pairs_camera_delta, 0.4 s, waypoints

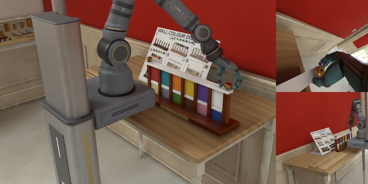R 332 -25 1220, 3 91 41, 91 14 -38, 37, tips 13 15 104, 20 64 105, 5 64 105. Base. Camera 1461, -5 -91 -41

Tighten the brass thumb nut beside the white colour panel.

position x=+1 y=-2 z=-1 rotation rx=-0.7 ry=-17.9 rz=-8.4 grip=+1 thumb thumb_x=+1 thumb_y=+0 thumb_z=+0 index index_x=+0 index_y=+0 index_z=+0 middle middle_x=+0 middle_y=+0 middle_z=+0 | base forward=+0 left=+0 turn_left=+0.0
